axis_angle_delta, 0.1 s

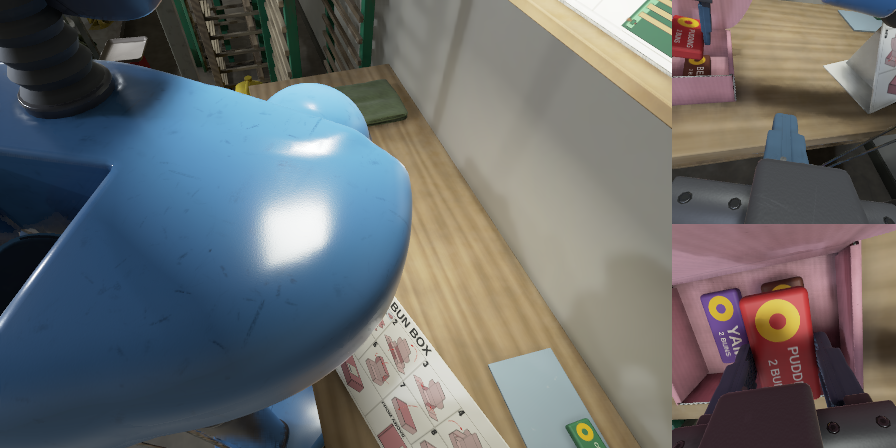R 488 -155 111, 15 -8 -98, -89 -45 -10, 56. L 273 24 163, 13 -90 -41, -99 -14 0, 0. Base. Camera -220 -303 970, 58 12 -81, 18 -98 -1

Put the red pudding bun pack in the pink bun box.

right position: 0.1 0.0 -0.7; rotation: -0.28 0.87 -0.41 0.6; gripper: 4.6
left gripper: 0.0
base: 0.0 0.0 0.0
